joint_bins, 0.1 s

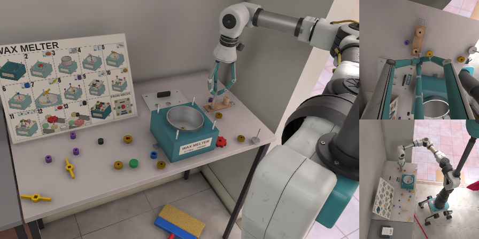R joints 93 79 -94 89 -90 85 47, 488 -490 94, 0 0 -100, -79 61 0, 0, tips 0 -3 198, 8 4 198, -8 3 198. Torso joints 317. Base. Camera 0 390 753, 45 -63 -64, -74 -66 13

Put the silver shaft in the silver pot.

128 128 128 128 128 128 128 5 128 128 128 128 128 128 128 128 128 128 128 128 128
